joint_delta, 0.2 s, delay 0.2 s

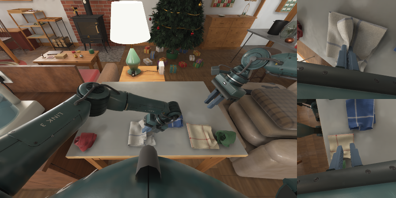R joints 112 65 -117 105 -65 71 -61, 431 -264 970, -3 34 -94, 100 9 0, 18. L joints 76 -8 -113 70 -101 101 83, 400 19 791, 0 58 -82, 1 -82 -58, 3. Torso joints 389. Base. Head 0 45. Camera 111 0 1319, 71 0 -71, 0 -100 0

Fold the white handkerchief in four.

L510557528573492446513540 B500500500
